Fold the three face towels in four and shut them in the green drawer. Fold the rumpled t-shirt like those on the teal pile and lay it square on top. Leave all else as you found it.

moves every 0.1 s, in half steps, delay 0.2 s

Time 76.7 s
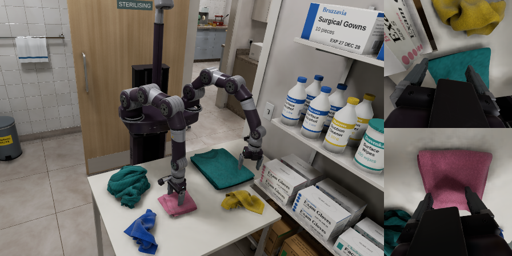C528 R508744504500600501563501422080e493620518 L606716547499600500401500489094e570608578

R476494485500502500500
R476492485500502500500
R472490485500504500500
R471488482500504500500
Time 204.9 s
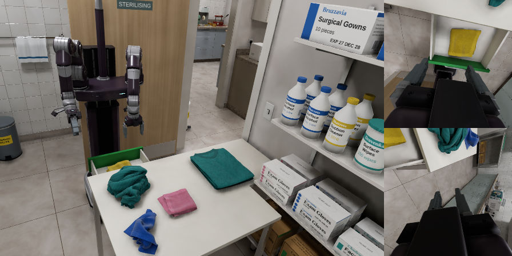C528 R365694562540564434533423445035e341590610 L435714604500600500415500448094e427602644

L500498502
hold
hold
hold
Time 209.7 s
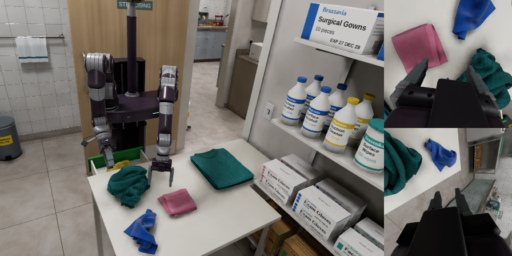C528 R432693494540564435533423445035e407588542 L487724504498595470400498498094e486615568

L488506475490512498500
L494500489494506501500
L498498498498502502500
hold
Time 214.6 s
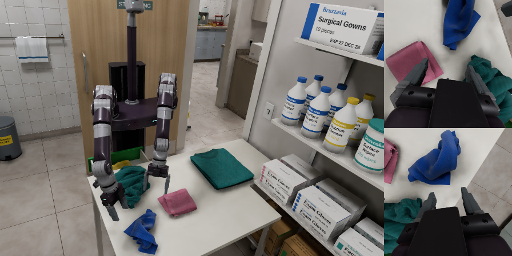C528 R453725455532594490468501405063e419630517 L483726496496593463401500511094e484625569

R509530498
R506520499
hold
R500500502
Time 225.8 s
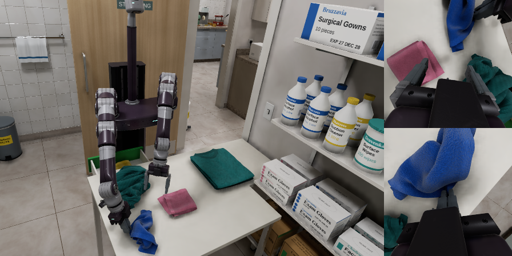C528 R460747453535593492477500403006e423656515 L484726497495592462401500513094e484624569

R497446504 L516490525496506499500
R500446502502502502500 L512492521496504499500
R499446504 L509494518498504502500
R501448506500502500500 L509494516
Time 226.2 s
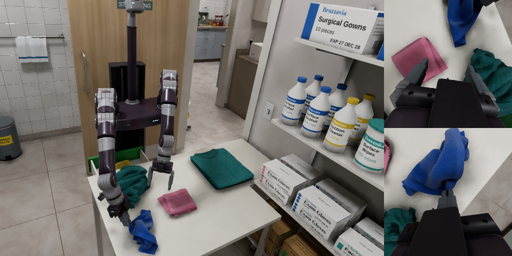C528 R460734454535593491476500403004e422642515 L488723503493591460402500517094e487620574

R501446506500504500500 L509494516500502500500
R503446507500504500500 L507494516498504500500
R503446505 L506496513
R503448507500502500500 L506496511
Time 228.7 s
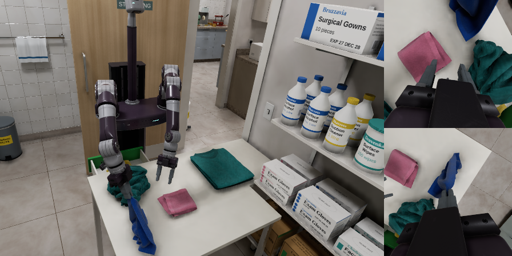C528 R461699456534593489468500405004e422616522 L491722508490590458403500524050e490618579

L453516459504500499500
L453516459504498499500
L456518463504498499500
L458520466502500498500
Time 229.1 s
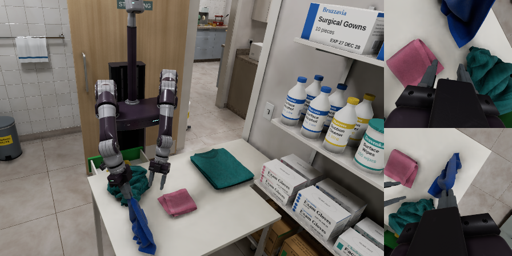C528 R461699456534593489468500405004e422616522 L481726499491592462403500523050e484623571

L462526466502500500500
L469532468
L475542473500500500500
L476550475
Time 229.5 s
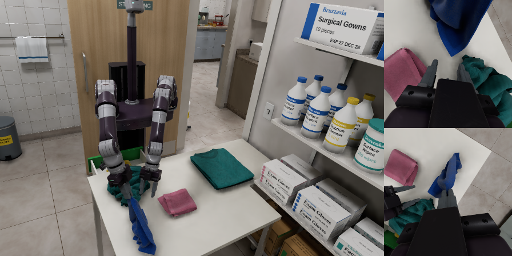C528 R461699456534593489468500405004e422616523 L472732491491593464403500523050e479633565

L479544480
L486530487
L493514493
hold
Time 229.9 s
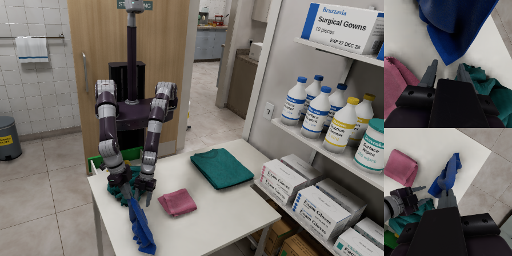C528 R461699456534593489468501405004e422616523 L468741486491593465403500523050e476645563

hold
hold
hold
hold
L501498504
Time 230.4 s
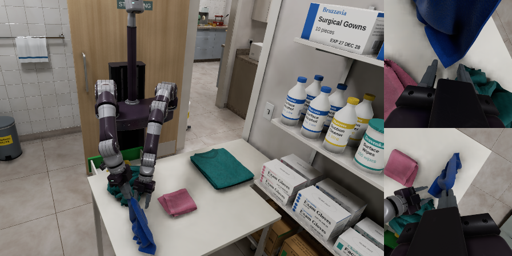C528 R461699456534593489468501405004e422616523 L468742486491593464403500523050e476646562

hold
hold
L500504502
L500512498498502500500
L500514498
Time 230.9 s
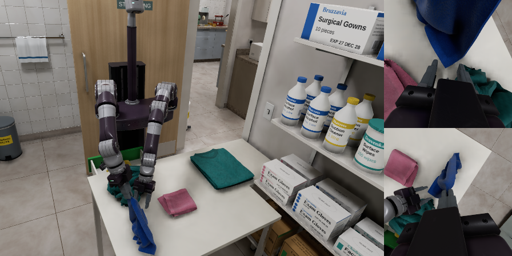C528 R461699456534593489468501405004e422616523 L468742486491593464403500523050e476647562

L502514498
hold
L500500502
hold
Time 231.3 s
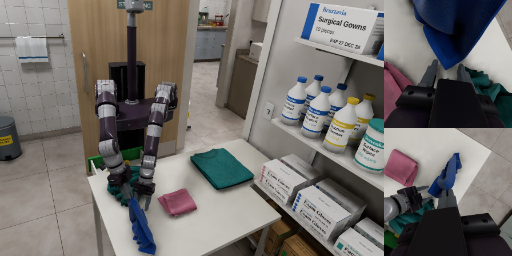C528 R461699456534593489468501405004e422616523 L468745485491593464403500524050e476650562

hold
hold
L502502502
L502508502
L501510504
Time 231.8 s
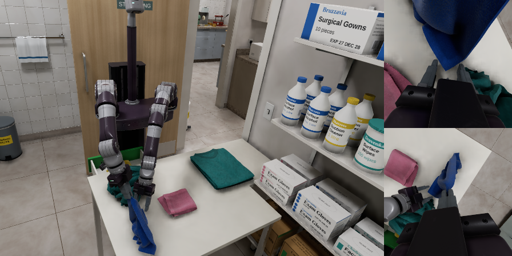C528 R461699456534593489468501405004e422616523 L468746485491593463403500524050e476651562

L501508504
L500508502
L500508502
L500508502
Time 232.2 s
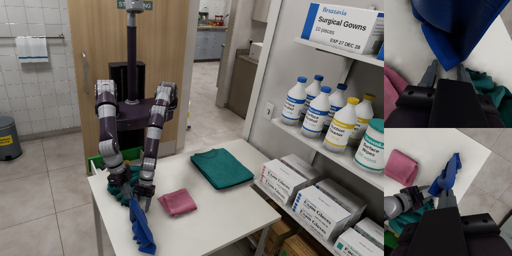C528 R461699456534593489468501405004e422616523 L468748485491593463403500524050e476653562

L502508502
L502498502
hold
L500498502
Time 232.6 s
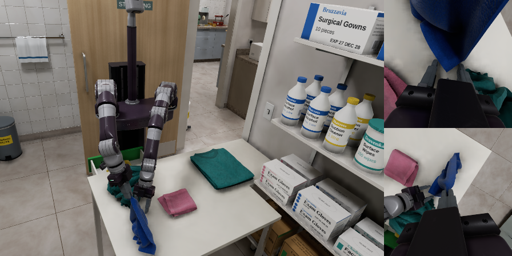C528 R461699456534593489468500405004e422616522 L468749485491593463403500524050e476654562

hold
hold
hold
L500498502500500500460
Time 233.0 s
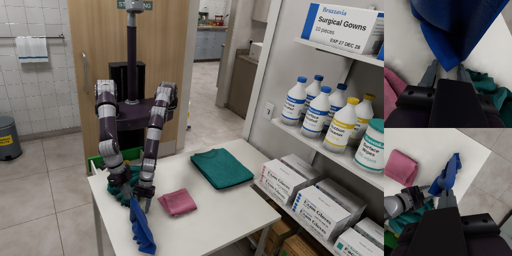C528 R461699456534593489468500405004e422616522 L468749485491593463403500523050e476654562

L502498502500500500460
L502498502500500500468
hold
hold
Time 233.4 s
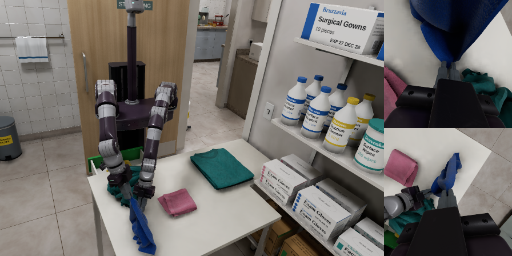C528 R461699456534593489468501405004e422616523 L468749485491593464403500524002e476654562

L500500502
hold
hold
L500502502
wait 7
L500500502
hold
L500502502
hold
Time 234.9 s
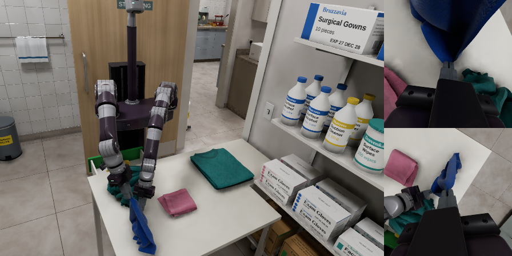C528 R461699456534593489468500405004e422616522 L468749485491593464403500524002e476654562

hold
L500500502
L502494502
L502486502
L503474505
L505466507
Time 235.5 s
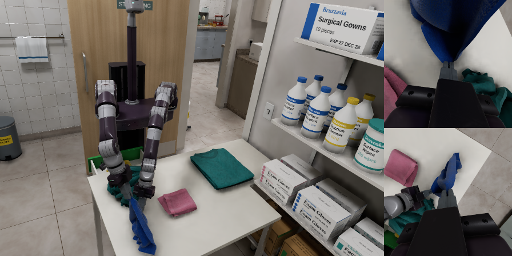C528 R461699456534593489468501405004e422616522 L468748485491593464403500523002e476653562

L505464507
L505466505500500502500
L505472505
L503480505
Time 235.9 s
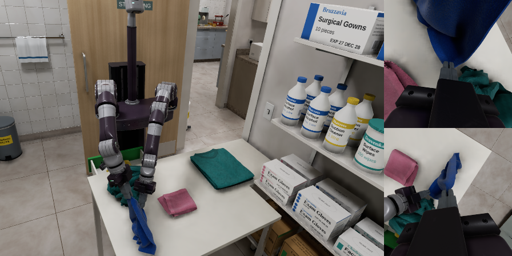C528 R461699456534593489468501405004e422616523 L469741485491593463403500523002e477646562

hold
L502494502
hold
hold
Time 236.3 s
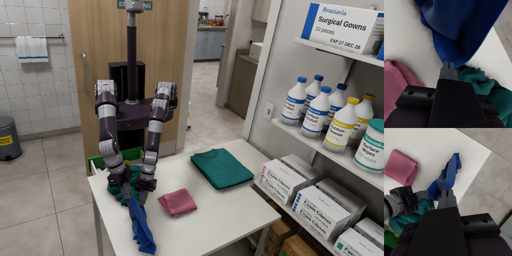C528 R461699456534593489468501405004e422616523 L469739486491593463403500523002e477643563

hold
R501488504e500494498 L500488502e500494500
R499470504e500478498 L500472502e500478500
R499454504e500466498 L499456504e500464500
R499450504e500462498 L501450504e500456500
R502452502e500462498 L501452504e500458500
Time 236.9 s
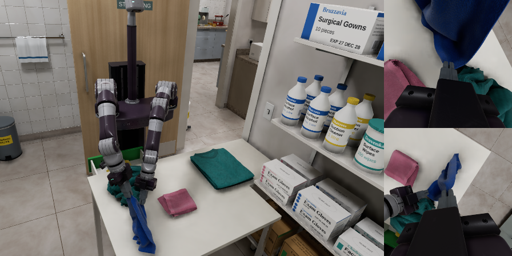C528 R461695456534593489468501405004e422611523 L469735485491593463403500523002e477638563

R502460502e501466496 L502460502e500466500
R502474502e501472494 L500474502e500478498
L500488502
hold
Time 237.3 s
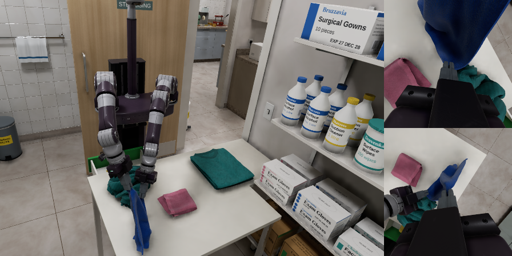C528 R461685456534593489468500405004e422602523 L469726486491593463403500523002e477630563

hold
hold
hold
R499494504 L503496505
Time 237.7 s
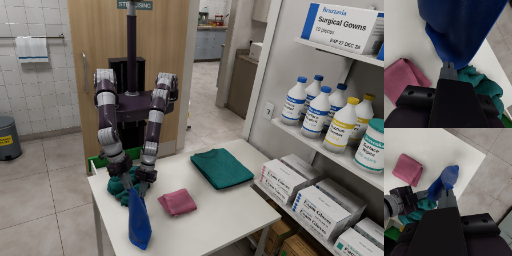C528 R461685456534593489468501405004e422602522 L469725486491593463403499523002e477630563

R497488504 L509484506
R495478503 L517468507
R493468503498500498500 L524452511
R491460502 L530442512502500498500
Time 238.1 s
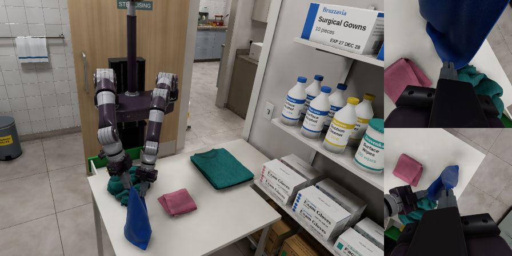C528 R461684456534593489468501405004e421601523 L470723486491593463403500524002e478626563

R491456502498500498500 L532436512
R491456502498502498500 L533436510
R491458502498502498500 L533438510
R491460502498500498500 L534438513
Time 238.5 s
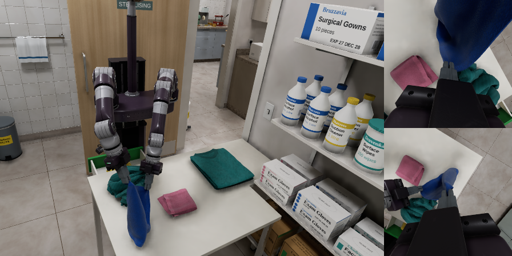C528 R459676456536593488469500405004e419596525 L477711488491593464403500523002e482615566

R493462503499500496500 L534438515502500500500
R495466505 L536440513502500498500
R495470507496500501500 L538438513501500494500
R496474509491500504500 L538440515501498492500
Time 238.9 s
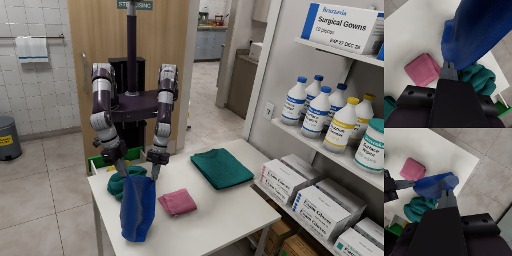C528 R457668456538592487468500405004e417592527 L484698490491593464403500523002e486605569

R500474512489500506500 L540436514500498488500
R503474515488500508500 L542434514501498486500
R505476515486500510500 L544430514501496486500
R509476516486498510500 L544432514501496486500
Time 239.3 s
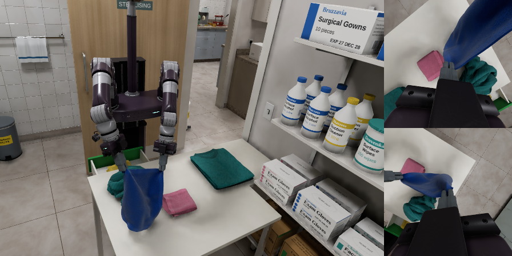C528 R457663457536592483469494405004e417587530 L492686492497593464403505523002e487598573

R513478519486498510500 L546434515501498484500
R512480521486500510500 L546440517501498484500
R514484523486500510500 L546446517499498484500
R516486523486498510500 L547452521499496486500
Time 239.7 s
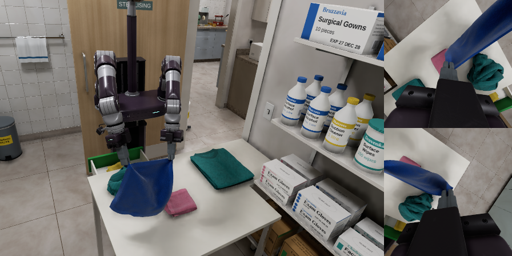C528 R458658460530592474470483406004e419581537 L501672495508593465403516521002e489589578

R518488526486498508500 L548464525500496488500
R520492526491500506500 L548474527502498488500
R525496529495500505500 L547482531
R531496532499500504500 L549486534
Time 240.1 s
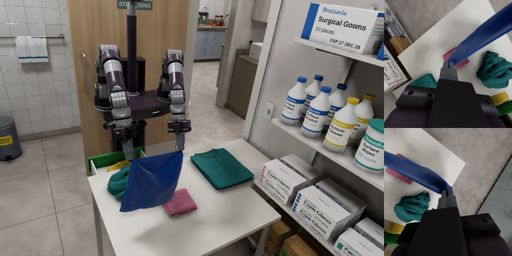C528 R462656465524590465472472408004e421577544 L511662499518592465405525518001e490584583

R538498538503500505500 L550488538502500500500
R543498541 L553490543504500501500
R549498544502500502500 L557492545
R552496546504500503500 L556492547504498501500
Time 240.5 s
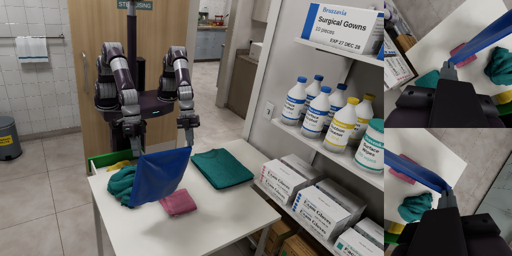C528 R469656471522591465473471408004e425575547 L522659505520592466406528519001e494580588

R554498549 L558492550
R558498550504498503500 L560492548
R559498552504500503500 L558494550504500501500
R560498550504500503500 L558494548
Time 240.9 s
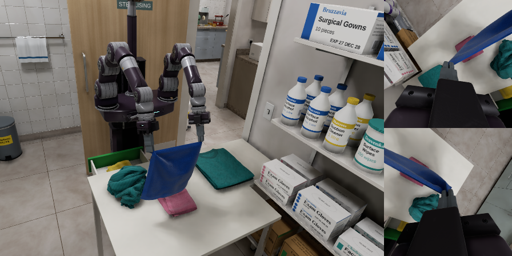C528 R482656482520592467474473408004e432575552 L536657516519593468405526519002e501576594

R558500550504500503500 L556492547
R554498547504500503500 L555492545502500498500
R540498538 L542492536504500499500
R526500525 L528494526
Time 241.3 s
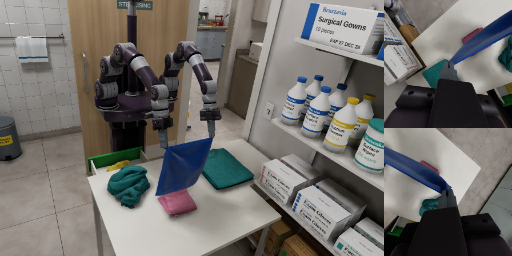C528 R495655493518593470474475407004e438577555 L548656526518593469405525520001e506575599

R510498512 L512496512
R499498504
L498498502
hold
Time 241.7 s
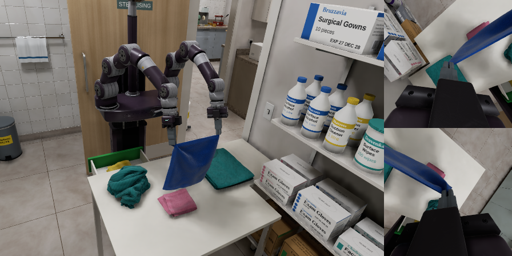C528 R501655498518594470474475407004e440577557 L554656530518594471405524520001e507575600

hold
L500498502
R494498499 L502498502
R491498496 L503498505
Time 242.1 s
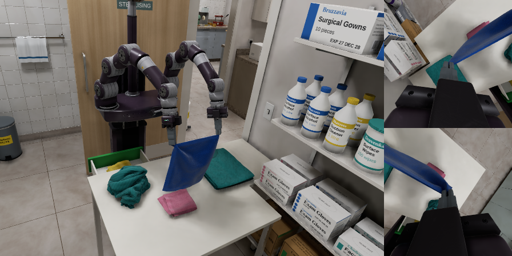C528 R501655498518594470474476407004e440577557 L554656530518594471405524520001e507575600

R489500496 L505498505
R500498502 L496498501
R501498504
hold
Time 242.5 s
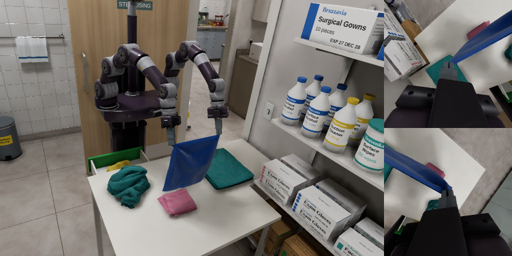C528 R500656497518594471474476407004e440577556 L555656531518594471405524520002e508575600

hold
hold
hold
hold
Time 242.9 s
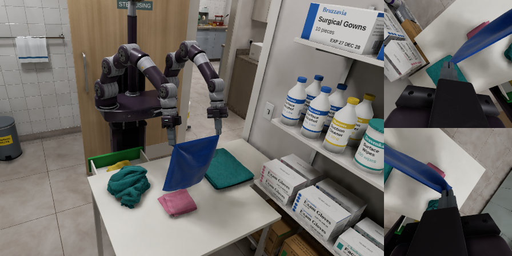C528 R500656498518594471474476407004e440577556 L554656530518594471405524520001e508575600

hold
hold
hold
hold
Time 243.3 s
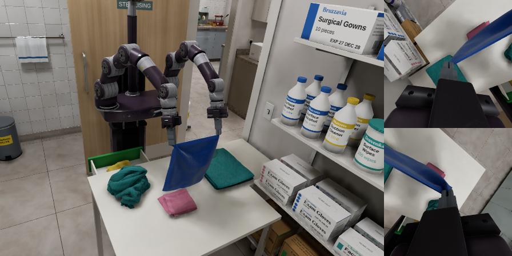C528 R500656497518594471474476407004e440577556 L554656530518594471405524520001e508575600

hold
R486500520504498503500 L488500520504498501500
R474504542505498505500 L476502542506498503500
R461504566507500507500 L460504564507500503500
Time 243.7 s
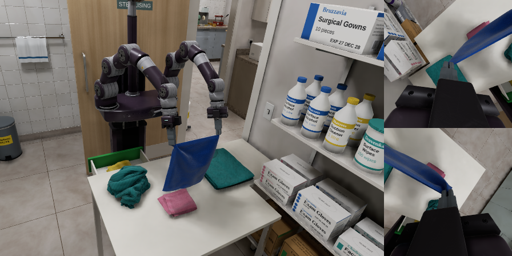C528 R500656497518594471474476407004e440577556 L554656530518594471405524520001e508575600

R452506583511500508500 L450504580511500506500
R449506588513500508500 L447506588513500507500
R449508586513500508500 L447508586515500509500
R452512585513500508500 L448510582515500509500
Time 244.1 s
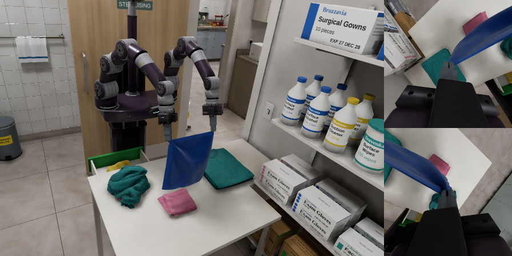C528 R494657510515596476475480405004e436572563 L547657542515596475404520520001e503570607

R452512583515498509500 L450512580515500509500
R452512581515498509500 L450512580513500507500
R450514582513500508500 L448512582513500507500
R445516587513500508500 L445516587513500507500e474482540
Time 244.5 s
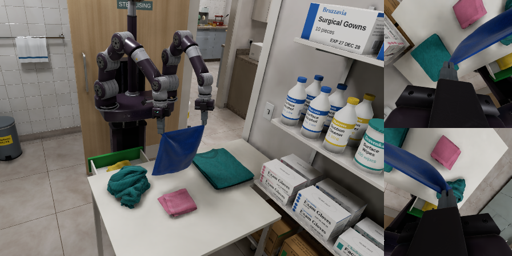C528 R482660530509599485477488404004e428566572 L535660562509599486403512522001e496564619

R442520591513500507500 L444518591511500508500
R447522586513500507500 L445522587511500508500
R453526575513500507500 L451526574513500507500
R466530553511500506500 L468532551511500506500
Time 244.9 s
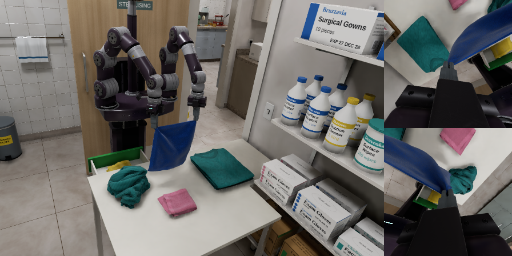C528 R471664548504600493477494403004e422563579 L524664580504600493403506523001e490561628

R480538531509500506500 L480538531509500506500
R492546513 L492544513
R498552502 L500552500
R507552487 L508552487
